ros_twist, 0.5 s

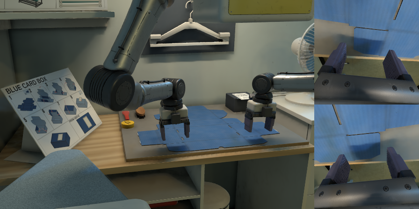R 115 -149 68, 1 6 -100, -9 -99 -6, 76. L 161 176 68, -2 -6 -100, -19 -98 6, 76. Base. Camera -768 541 479, 91 -29 -28, -31 -95 -2

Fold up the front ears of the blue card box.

right_twist: {linear: {x: -0.002, y: 0.002, z: -0.076}, angular: {x: 0.00, y: 0.00, z: 0.00}}
right_gripper: {position: 0.076}
left_twist: {linear: {x: -0.002, y: -0.007, z: -0.076}, angular: {x: 0.00, y: 0.00, z: 0.00}}
left_gripper: {position: 0.076}
cmd_vel: {linear: {x: 0.000, y: 0.000}, angular: {z: 0.000}}
